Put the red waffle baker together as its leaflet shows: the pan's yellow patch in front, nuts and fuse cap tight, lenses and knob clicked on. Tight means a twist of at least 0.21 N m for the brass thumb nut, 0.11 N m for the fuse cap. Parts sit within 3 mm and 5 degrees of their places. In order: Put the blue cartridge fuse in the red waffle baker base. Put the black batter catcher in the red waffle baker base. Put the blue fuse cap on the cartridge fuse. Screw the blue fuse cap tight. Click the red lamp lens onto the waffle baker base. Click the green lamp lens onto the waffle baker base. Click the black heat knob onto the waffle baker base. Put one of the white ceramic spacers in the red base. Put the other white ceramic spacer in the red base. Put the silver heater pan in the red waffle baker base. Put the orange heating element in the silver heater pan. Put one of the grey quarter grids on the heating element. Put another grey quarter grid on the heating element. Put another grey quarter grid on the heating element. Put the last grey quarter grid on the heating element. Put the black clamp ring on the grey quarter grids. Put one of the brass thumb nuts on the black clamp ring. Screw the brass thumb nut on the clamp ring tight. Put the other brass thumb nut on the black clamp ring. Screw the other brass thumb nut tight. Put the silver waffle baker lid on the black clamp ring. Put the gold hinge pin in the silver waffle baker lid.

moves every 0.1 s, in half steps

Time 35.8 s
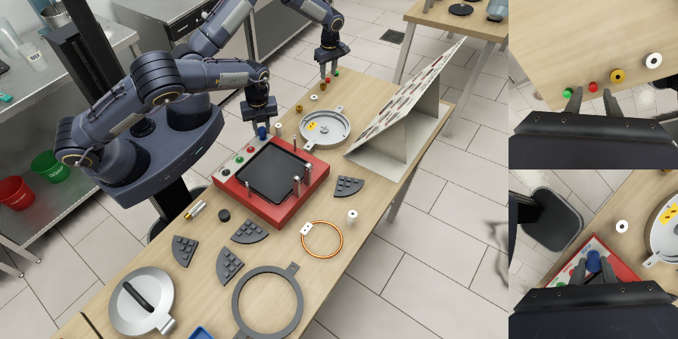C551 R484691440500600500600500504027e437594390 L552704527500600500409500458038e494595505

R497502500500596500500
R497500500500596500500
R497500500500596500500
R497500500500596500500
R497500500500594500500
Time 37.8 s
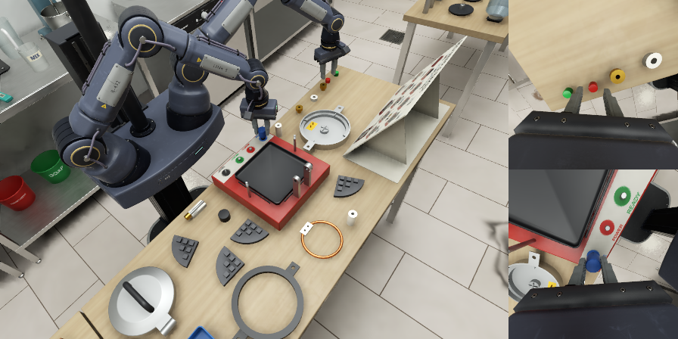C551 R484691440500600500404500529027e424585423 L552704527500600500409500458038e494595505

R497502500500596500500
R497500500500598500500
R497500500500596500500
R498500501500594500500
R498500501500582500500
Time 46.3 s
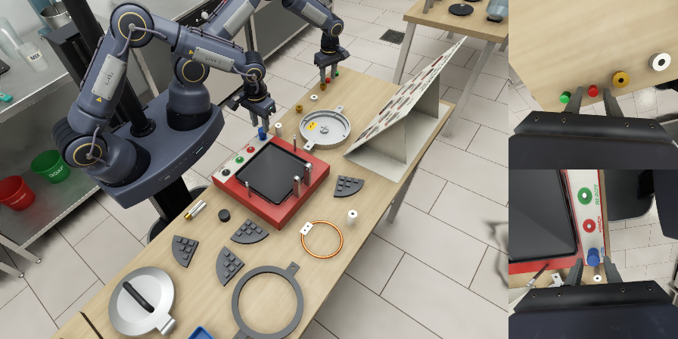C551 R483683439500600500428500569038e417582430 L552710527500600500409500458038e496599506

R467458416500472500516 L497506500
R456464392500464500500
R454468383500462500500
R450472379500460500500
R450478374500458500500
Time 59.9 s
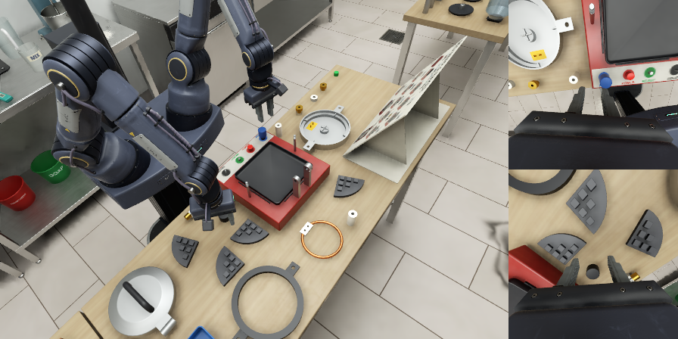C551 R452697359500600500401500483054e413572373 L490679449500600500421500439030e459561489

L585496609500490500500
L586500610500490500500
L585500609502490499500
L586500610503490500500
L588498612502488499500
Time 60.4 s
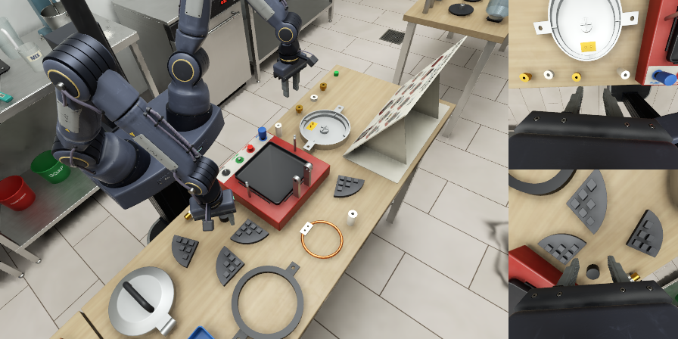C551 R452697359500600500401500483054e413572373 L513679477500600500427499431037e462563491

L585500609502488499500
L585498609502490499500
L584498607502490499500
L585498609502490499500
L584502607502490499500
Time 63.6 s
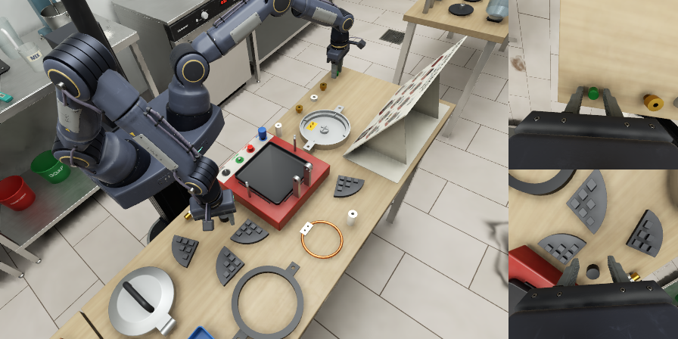C551 R452697359500600500401500483054e413572372 L562711537500600500443500418037e502611507

L497498500
hold
hold
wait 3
L497480500
L493458495
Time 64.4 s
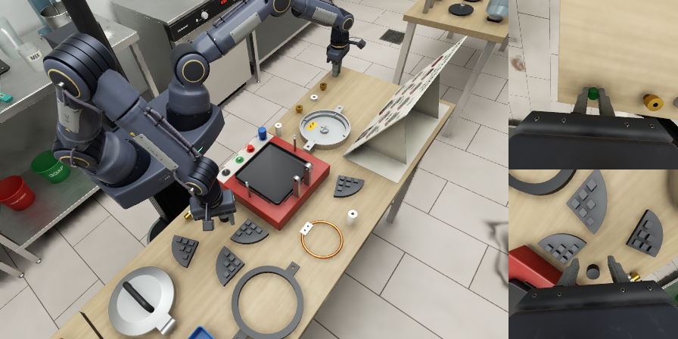C551 R453697359500600500401500483054e413572372 L562710537500600500443500418018e502610507

L484426482
L471406467500502500500
L458394449
L444400435500502503500
L430420418500502503500
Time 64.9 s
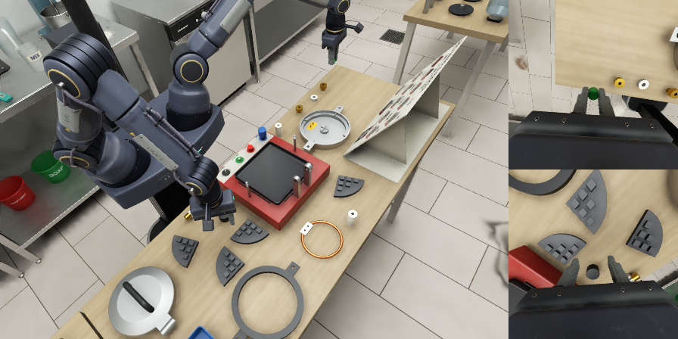C551 R452697359500600500401500483054e413572372 L554687527500600500442501419018e491588501

L420446405
L414472397500504500500
L413488396
L410498392498504501500
L412498394
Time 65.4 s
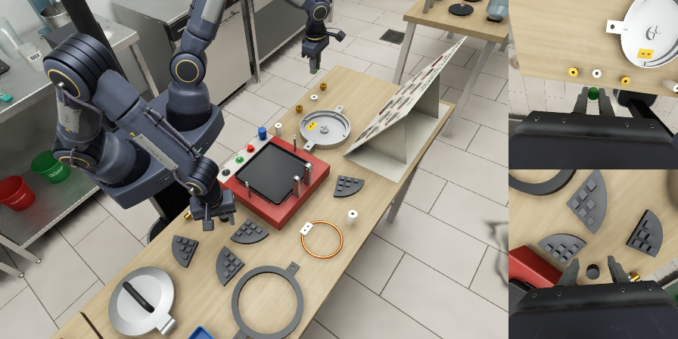C551 R452697359500600500401500483054e413572373 L535680503501600501440501420018e474570492

L412498394498502501500
L410498392
L411498397500502500500
L410498395500504500500
L412498394498504501500
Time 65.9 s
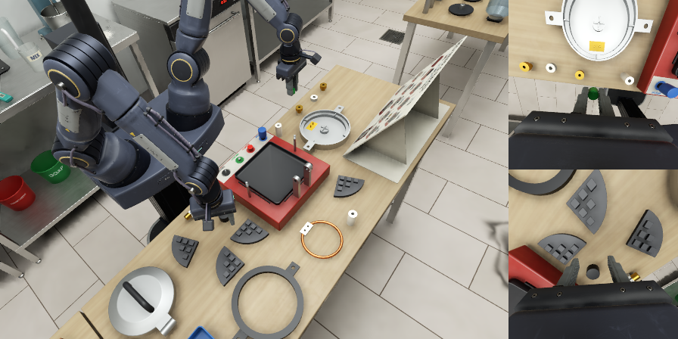C551 R452697359500600500401500483054e413572373 L510680473501600501438501422018e461562490

L412500394
L413500396498502501500
L410498392
L412498394500504500500
L410502392
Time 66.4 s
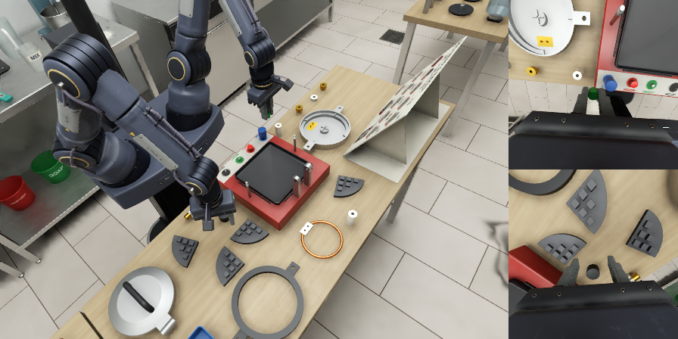C551 R452697359500600500401500483054e413572373 L487680446501600501436501423018e459561486

L413512396498502501500
L414524397498502501500e549512420
L420538405
L431546419500502503500
L454546445
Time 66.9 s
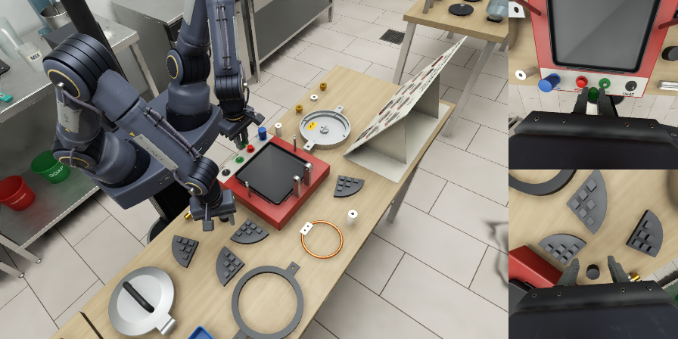C551 R452697358500600500401500483054e413572373 L467687421501600501434501425018e469564464

L476538473
L492522493
hold
L500500500
hold
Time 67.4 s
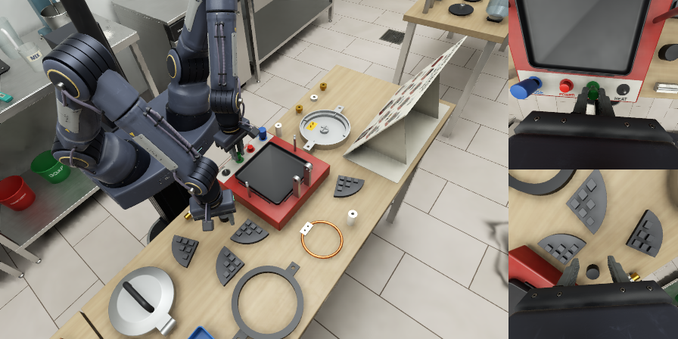C551 R452697359500600500401500483054e413572373 L464693418500600501434500425018e471566456

hold
hold
L500500503
hold
hold
L498500501
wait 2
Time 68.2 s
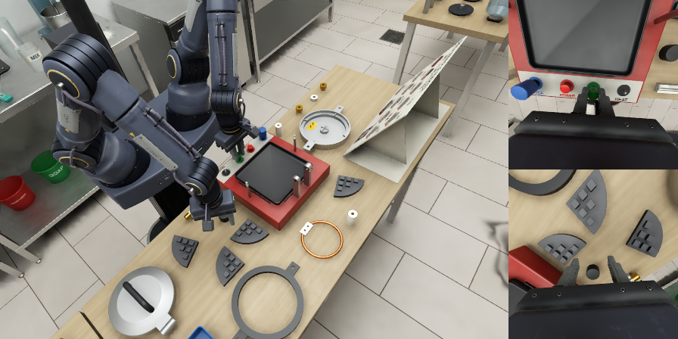C551 R452697358500600500401500483054e413572373 L464693418500600501434500425018e472567456

L498500501499500498500
L500504500
L500506500
L499508498
L497510500
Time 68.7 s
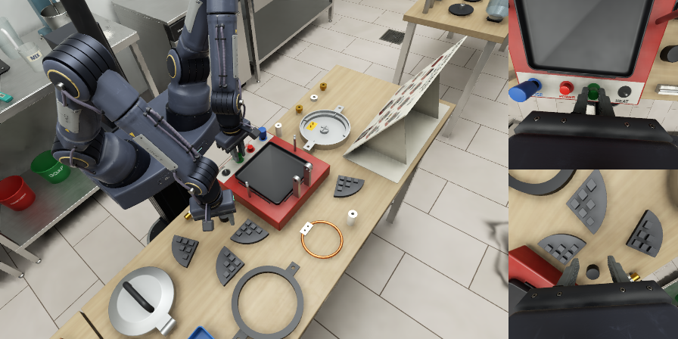C551 R452697358500600500401500483054e413572373 L464694418500600500434500425018e472567454

L497512500
L498510501
L498510501
L498510501
L498514501
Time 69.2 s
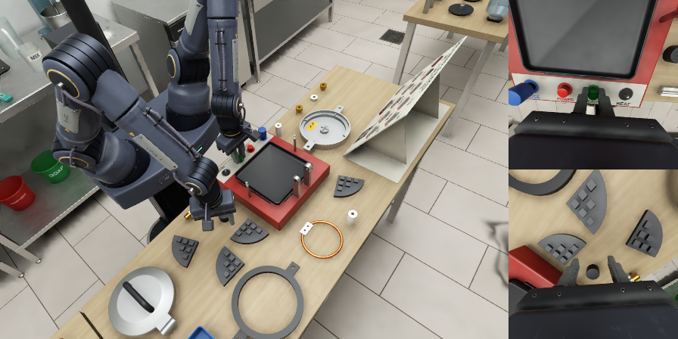C551 R452697359500600500401500483054e413572373 L464697418501600500434500425018e472568451

L498518501
L498522501
L498520501
L498500501
hold
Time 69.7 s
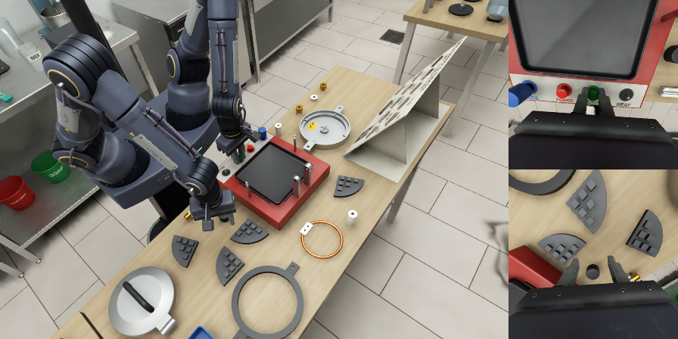C551 R452698359500600500401500483054e413573373 L464697418500600500434500425018e472568451

hold
hold
hold
hold
L498498501
L498496501
hold
hold
L498498501
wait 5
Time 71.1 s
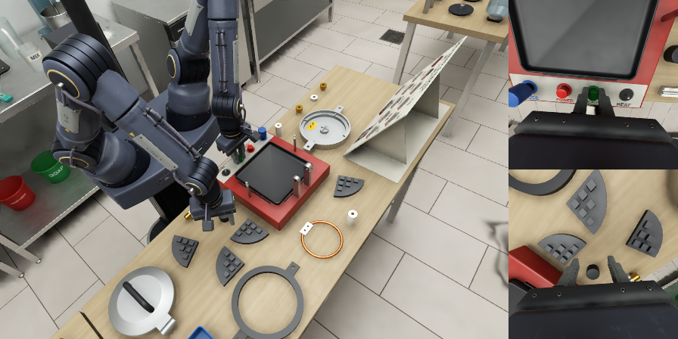C551 R452697358500600500401500483054e413572373 L464697418500600500434500425018e472568451

hold
hold
L498498501500500500512
hold
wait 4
R498500504 L497496500
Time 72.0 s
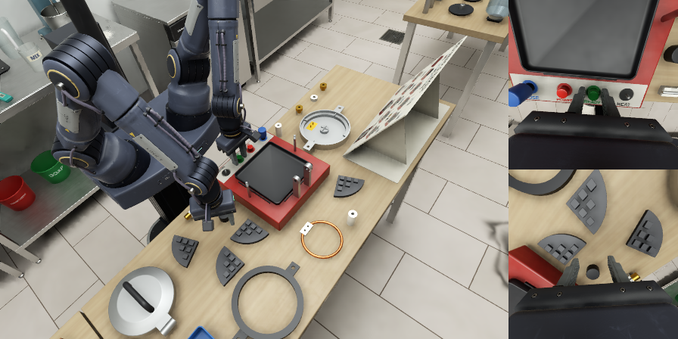C551 R452697359500600500401500483054e413572373 L464697418500600500434500425030e472568451

R498502517 L498478501
R494506535 L501458504
R493510559 L510442515
R493516569 L525436531500498500512
R495518552 L549440559500496500500
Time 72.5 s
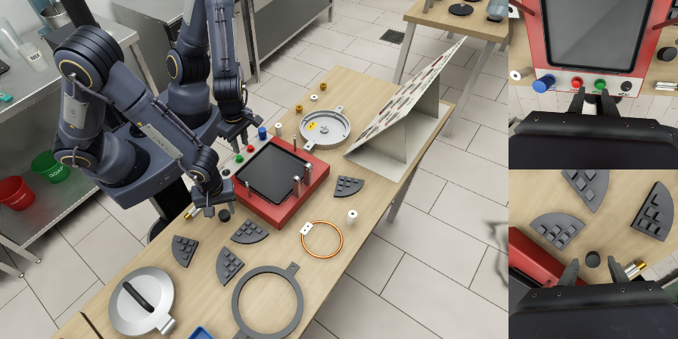C551 R451700371500600500401500483054e415572379 L468685422500600500435500424030e469564466

R495518527 L569452581500494500500
R496512511 L581470597500492500500
L585488601502490499500
L587504604502490499500
R499498498 L581520597502492499500
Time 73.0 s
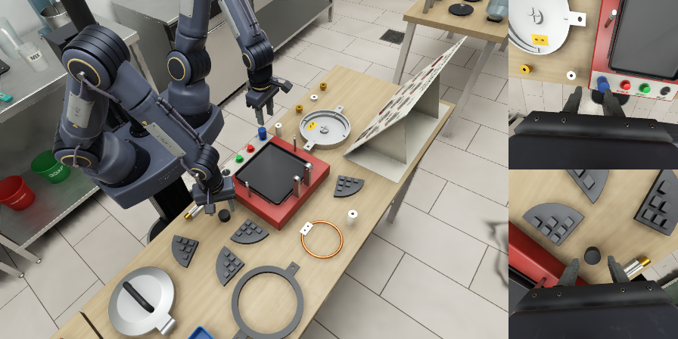C551 R451703373500600500401500483054e417573381 L490680447500600499441499419042e460561487

L561550574502494499500
L540572550
L519570524
L506550508
L497524500
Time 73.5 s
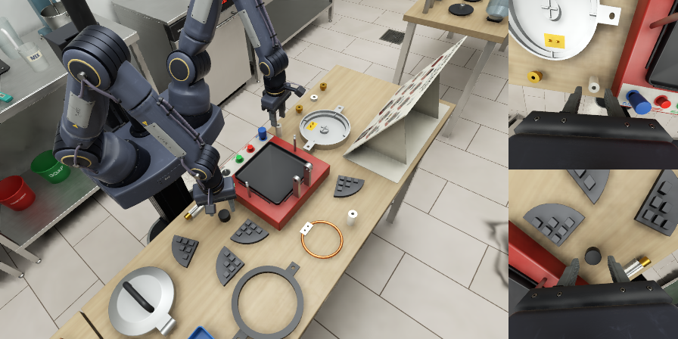C551 R451702373500600500401500483054e417573381 L498695456500600500442500418042e472566482

hold
L497500500500500500500
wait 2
L497498500
hold
L496498498
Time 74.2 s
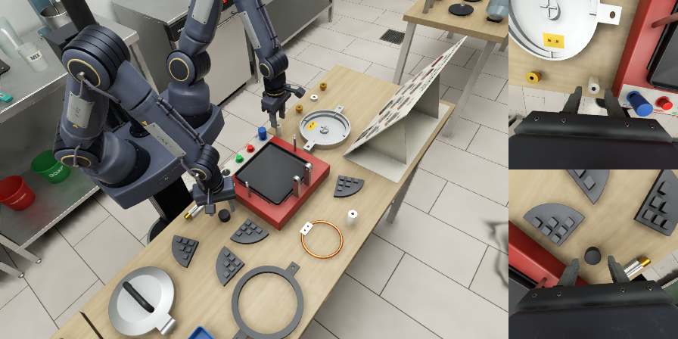C551 R451702373500600500401500483054e417573381 L498695456500600500442500418042e474567482

hold
hold
R497502500
R498514501
R498528501
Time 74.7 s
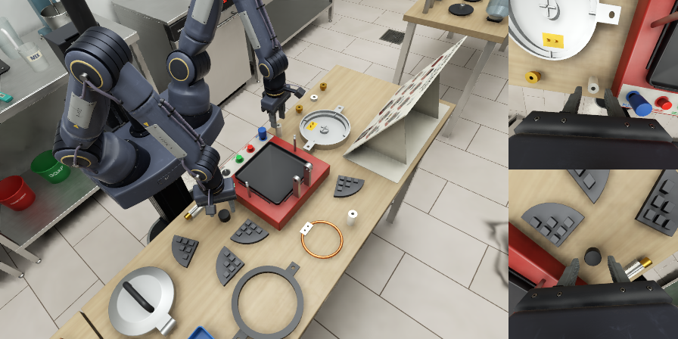C551 R451704373500600500401500483054e418574381 L498695456500600500442500418042e474567482

R497538500 L497498500
R499536498
R497522500
hold
hold
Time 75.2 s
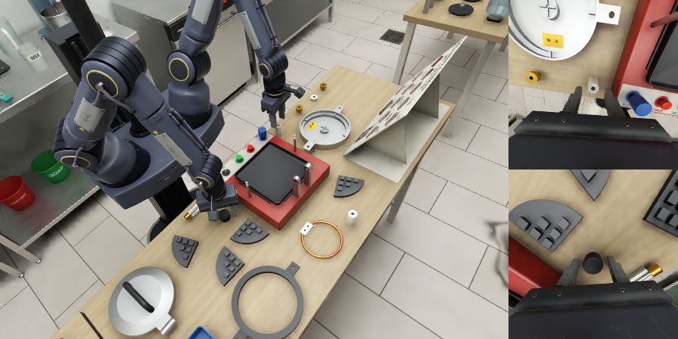C551 R451711373500600500401500483054e423579380 L498695456500600500442500418042e473567482

R497498500500500500460
R497498500500500500460
R497498500500500500460
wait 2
R500498500500500500460
R500500500500500500490
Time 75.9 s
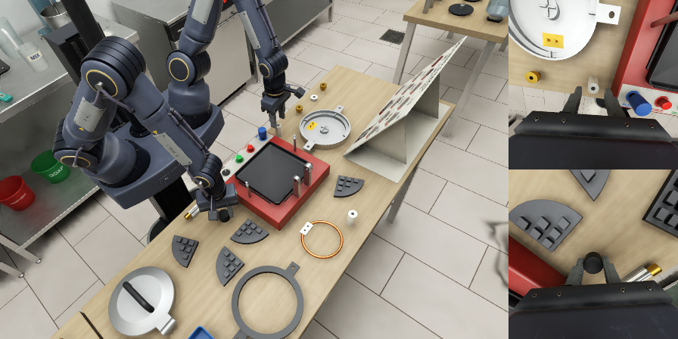C551 R451710373500600500401500483034e423579380 L498695456500600500442500418042e473567482

R497500500500500500490
R497500500500500500490
hold
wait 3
R497484500
R498464504
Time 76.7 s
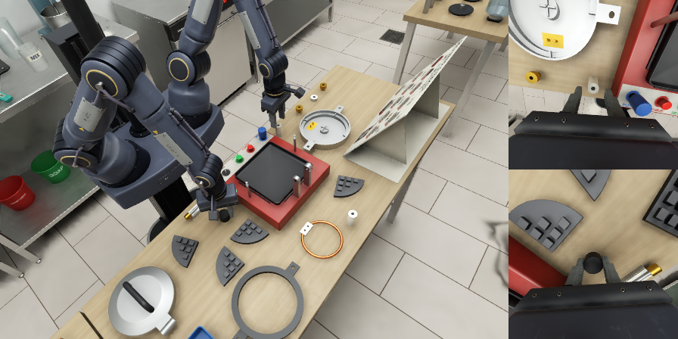C551 R451710373500600500401500483034e423578380 L498695456500600500442500418042e473567482

R499436521499498498500
R498418540500494500500
R499412564500490500500
R502424580500490500500
R503452592500488500500
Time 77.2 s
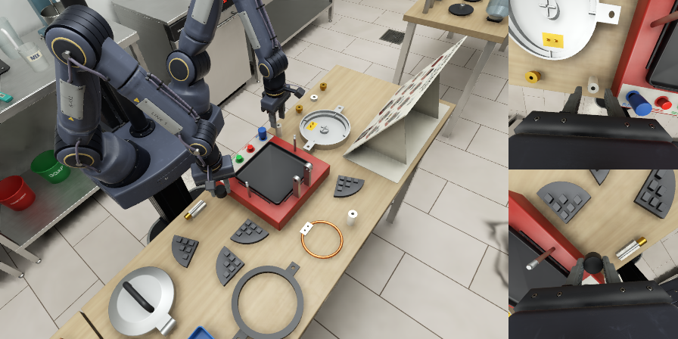C551 R452692383500600500402500478034e409566390 L498695456500600500442500418042e473567482

R503482592500488500500
R502498587501488502500
R501502573502490499500
R499512547502494499500
R499520521
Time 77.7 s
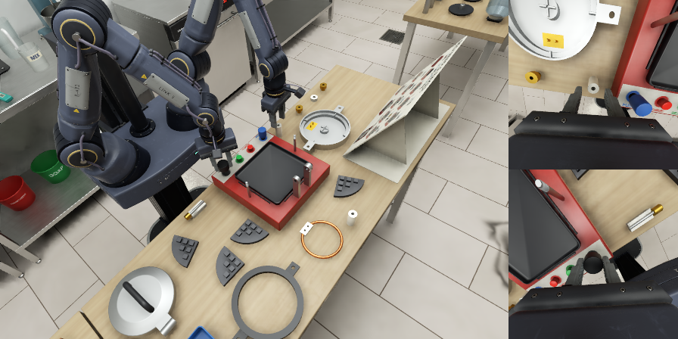C551 R453689404500600500405500469034e408566401 L498695456500600500442500418042e474567482

R499514506 L497498500
hold
hold
R497500500
R497502500500498500500
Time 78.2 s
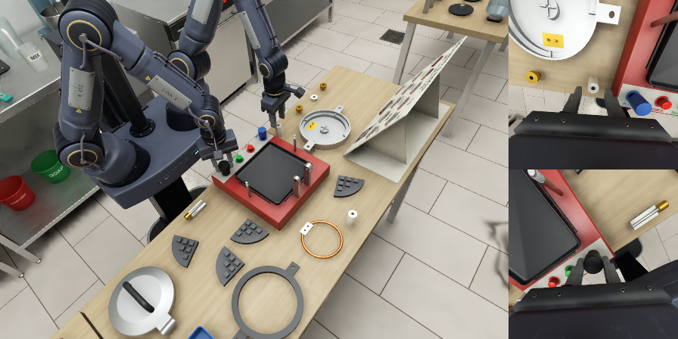C551 R453691406500600500405500469034e410567401 L498695456500600500442500418042e473567482

R497504500
R497506500
R497508500
R497510500
R497512500
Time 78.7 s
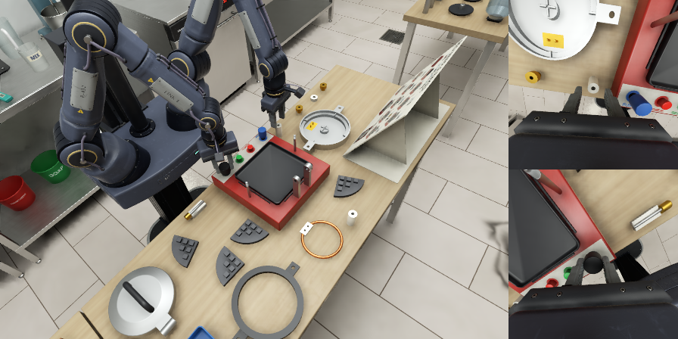C551 R453693406500600500405500468034e412568402 L498695456500600500442500418042e473567482

R497510500
R497510500
R497510500
R497510500
R497510500
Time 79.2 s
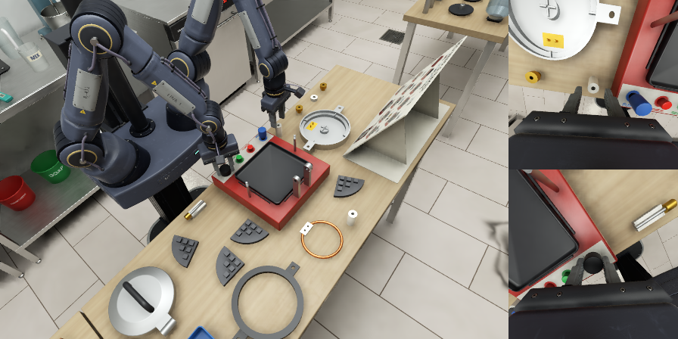C551 R453696406500600500405500468034e414570402 L498695456500600500442500418042e473567482

R497512500
R497518500
R497520500
R497500500
hold
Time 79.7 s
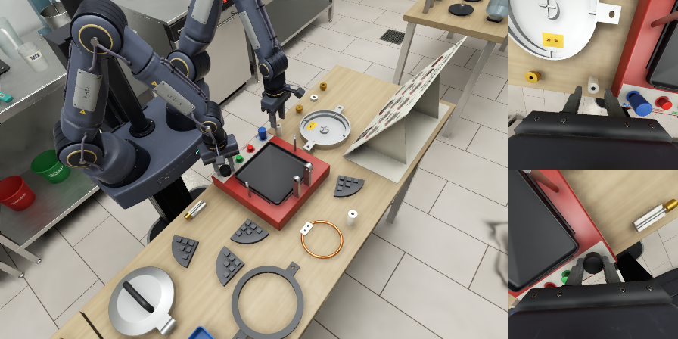C551 R453696406500600500405500468034e414570402 L498695456500600500442500418042e474567482

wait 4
R497498500
hold
R497496500
hold
hold
R497498500
hold
hold
hold
R497498500500500500512
hold
hold
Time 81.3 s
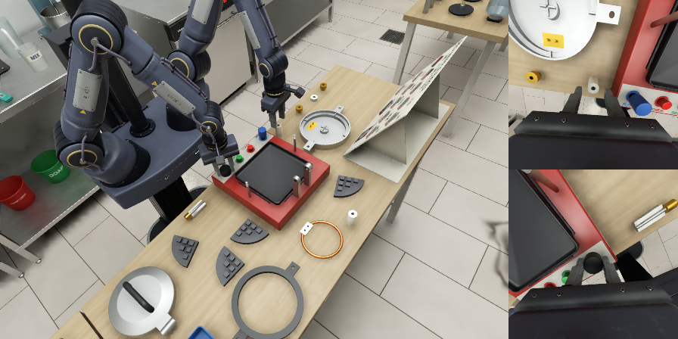C551 R453696406500600500405500468036e414570402 L498695456500600500442500418042e473567482

hold
hold
hold
R497494500 L497502500
R497478500 L497510500
R495462497500498500500 L497520500
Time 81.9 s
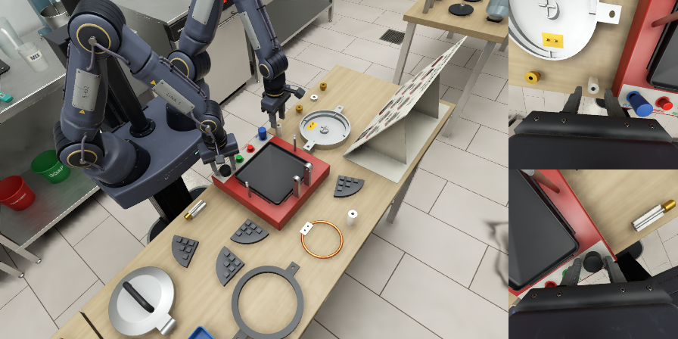C551 R453695406500600500405500468046e412569402 L498696456500600500442500418042e474567481

R490458487500494500500 L499530498
R481464469500486500500 L499534498
R465480439500472500500 L497530500
R452494413500460500500 L496520498500500500460
R443500395500452500500 L497510500500500500460
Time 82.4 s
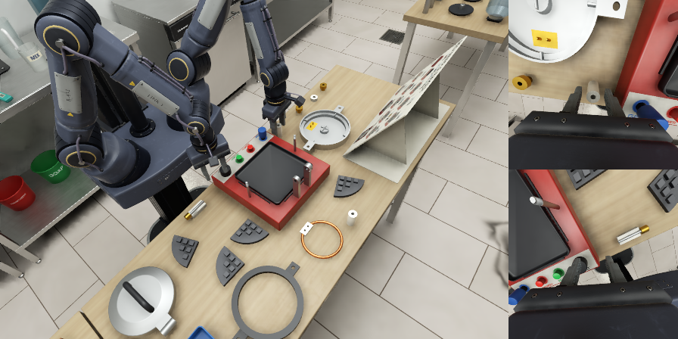C551 R447688394500600500413500451046e404563391 L498704456500600500442500418042e481571476

R438502389500448500500 L497502500500500500460
R436506390498448501500 L497498500499500498466
R439516390497448500500
R443534395499450498500
R445548398500452500500 L498498501
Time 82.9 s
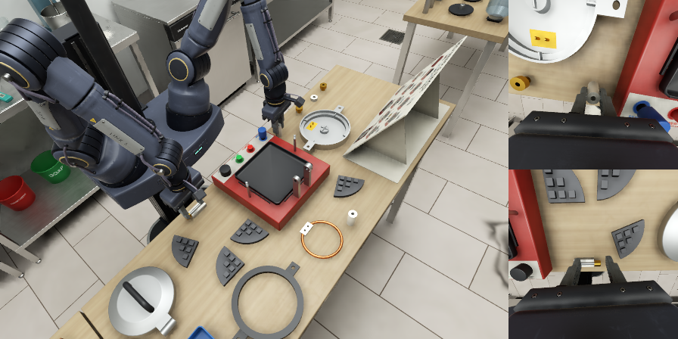C551 R432691366501600500444501417046e395564369 L498704456500600499442500418022e482572476

R448552408498456501500
R459548428498464501500
R474538457497478500500
R488528479499490498500
hold
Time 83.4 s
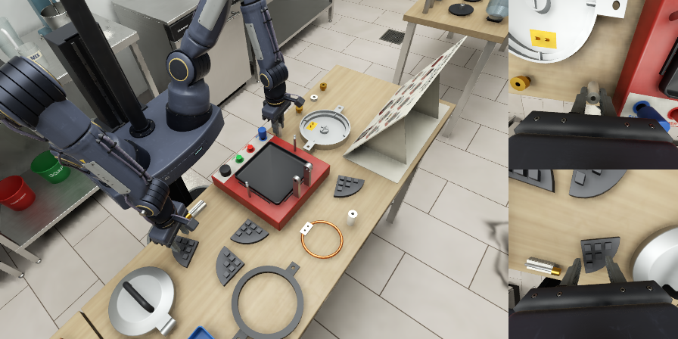C551 R423703350500600500468501405046e396571355 L498704456500600500442500418022e482572476

hold
R498498501
hold
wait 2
R500500500
hold
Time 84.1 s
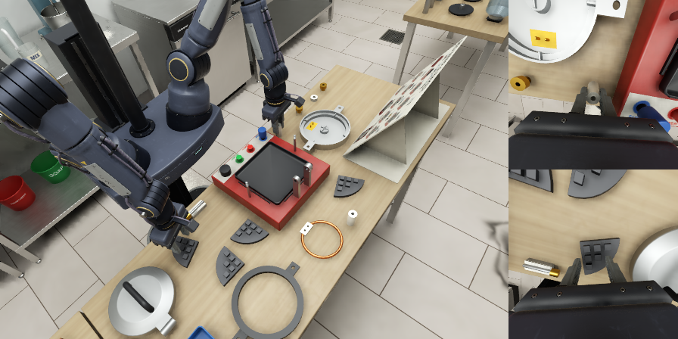C551 R423703349500600500468500405046e397571355 L498704456500600500442500418022e482572476

L500498500
hold
hold
L498480501
L496456498
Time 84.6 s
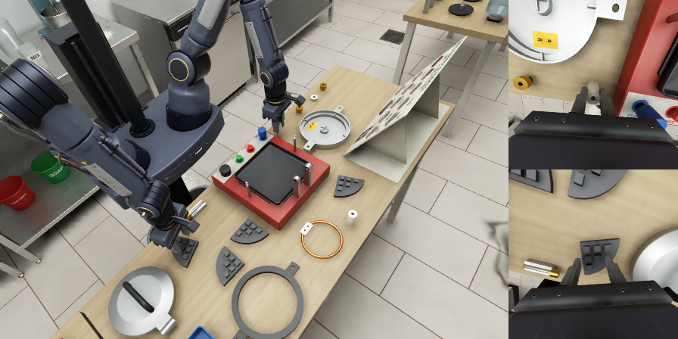C551 R423703349500600500468500405046e397571355 L498702456500600500442500418022e481571477

L494422489
L490396477
L486376463500502500500
L480374449
L472396423501504502500
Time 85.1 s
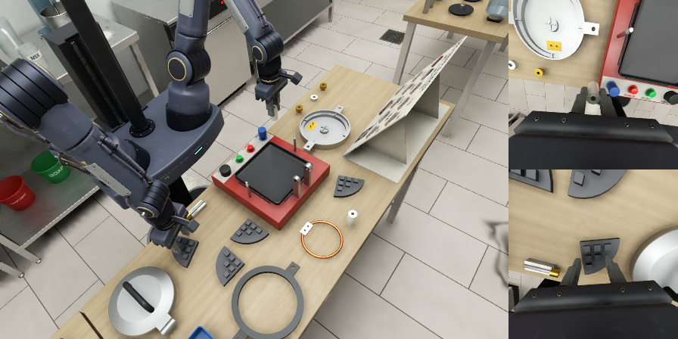C551 R423703349500600500468500405046e397571355 L495674447501600500442500419022e459561488

L466424395501506502500
L460460374501506502500
L455484368500506500500
L453498366498506501500
L452498365497506500500
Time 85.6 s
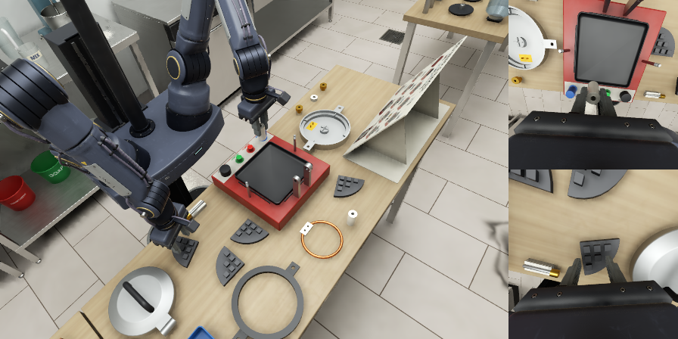C551 R423703349500600500468500405046e397571355 L484667414500600501437500422022e465562477

L454500363497504500500
L455500368497506500500
L458500378
L464502396500504500500
L474512431
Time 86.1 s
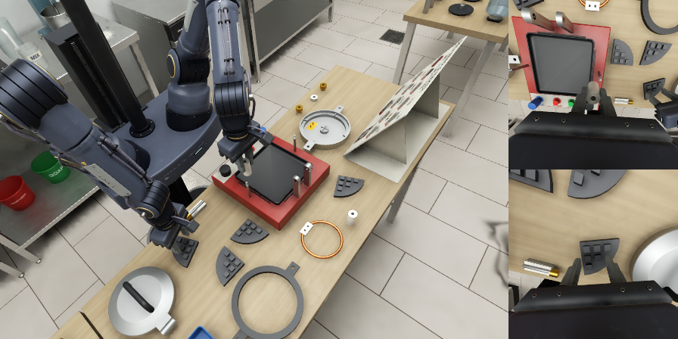C551 R423703349500600500468500405046e397571355 L473667383500600501434501425022e471567452

L486520466
L497516492
L500506500
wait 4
L500498503
hold
hold
hold
L500500503
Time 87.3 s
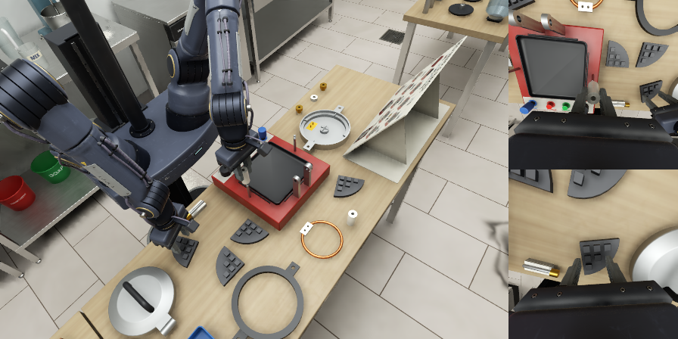C551 R423703349500600500468500405046e397571355 L473670381500600500434500425022e472569447

L500502503
L501504504
L500506503
L498508501
L498510501
